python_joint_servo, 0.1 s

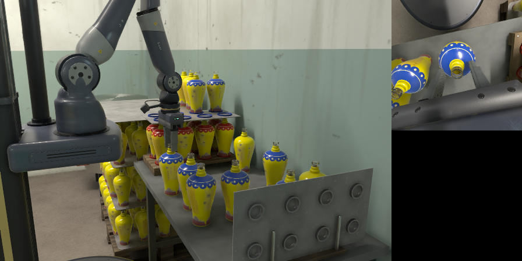R joints -6 41 121 0 17 0, 349 31 178, 0 0 -100, -10 99 0, 48. Torso joints 472. Base. Camera 25 -1059 504, 35 91 -23, 93 -36 -1
arm.servo_j([-0.107, 0.723, 2.118, -0.002, 0.299, 0.007])
arm.gripper.move(0.048)
torso.move(0.472)
base.move(0.000, 0.000, 0.000)

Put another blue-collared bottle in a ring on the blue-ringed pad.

arm.servo_j([-0.109, 0.724, 2.117, -0.003, 0.299, 0.010])
arm.gripper.move(0.008)
